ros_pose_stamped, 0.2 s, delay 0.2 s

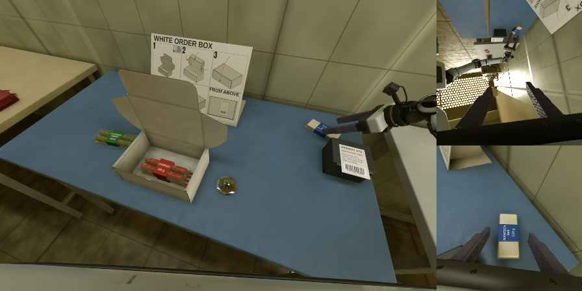R 639 -422 54, 50 41 -76, 63 -78 0, 90. L 540 196 514, 0 -96 -29, 100 0 1, 78. Base. Head 3 52. Camera 145 4 527, 62 3 -78, 5 -100 0
right_pose: {position: {x: 0.6390, y: -0.4219, z: 0.0544}, orientation: {x: -0.885, y: -0.311, z: -0.326, w: 0.115}}
right_gripper: {position: 0.0896}
left_pose: {position: {x: 0.5400, y: 0.1960, z: 0.5138}, orientation: {x: 0.571, y: 0.565, z: -0.419, w: 0.424}}
left_gripper: {position: 0.0780}
base: {forward: 0.0000, left: 0.0000, turn_left: 0.000}
head: {pan: 0.049, tilt: 0.902}

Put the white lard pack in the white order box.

right_pose: {position: {x: 0.6559, y: -0.4071, z: 0.0174}, orientation: {x: -0.887, y: -0.327, z: -0.305, w: 0.113}}
right_gripper: {position: 0.0843}
left_pose: {position: {x: 0.5401, y: 0.1959, z: 0.5139}, orientation: {x: 0.571, y: 0.565, z: -0.419, w: 0.424}}
